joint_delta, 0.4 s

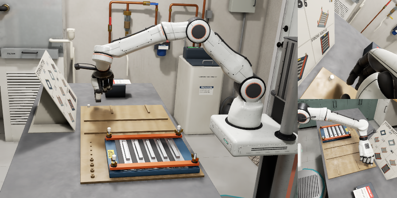R joints 9 41 72 -63 79 75, 727 -229 57, -1 0 -100, 0 -100 0, 12, tips 24 43 154, 25 90 157, 9 62 105, -14 57 94, -30 56 85. Torso joints 475. Base. Camera 796 1361 645, -19 -92 -34, -98 18 5

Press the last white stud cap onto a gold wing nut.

R524569402500500468499t501499501i500500500m500500500r500500500l500500499 B500500500
